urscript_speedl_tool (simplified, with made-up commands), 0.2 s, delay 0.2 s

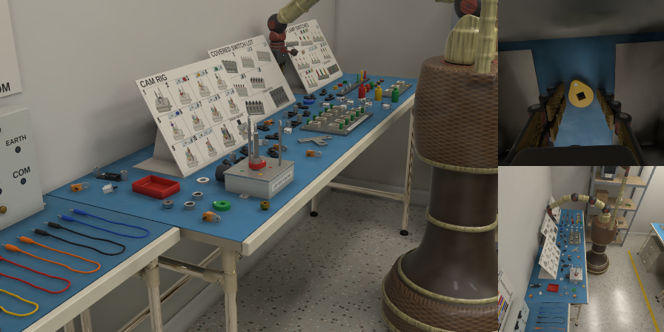R 111 590 2472, 0 100 -1, 50 0 87, 52. Base. Camera 615, -1 35 93, 100 2 0

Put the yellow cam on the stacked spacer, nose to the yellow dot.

speedl(in_tool([0.000, 0.000, 0.000, 0.00, 0.00, 0.00]), a=5)
rq_move(199)
set_base([0.000, 0.000, 0.00])
